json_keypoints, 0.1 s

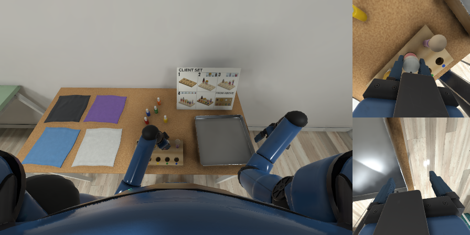R 395 -512 117, 0 0 -100, 0 -100 0, 94. L 387 63 78, 16 -22 -96, -82 -57 0, 42. Base. Head 0 58. Camera 99 0 827, 53 0 -85, 0 -100 0
{"right": {"points": [394.6, -512.1, 236.7, 394.6, -455.1, 116.7, 394.5, -569.1, 116.7]}, "left": {"points": [368.0, 89.5, 193.1, 361.6, 45.1, 77.7, 412.3, 80.2, 77.8]}, "base": [0.0, 0.0, 0.000], "head": [0.000, 1.011]}

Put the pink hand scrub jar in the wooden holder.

{"right": {"points": [394.4, -511.9, 236.8, 394.4, -454.9, 116.8, 394.3, -568.9, 116.9]}, "left": {"points": [367.0, 90.6, 187.6, 364.8, 48.0, 72.5, 407.3, 77.4, 72.4]}, "base": [0.0, -0.1, 0.000], "head": [-0.001, 1.011]}
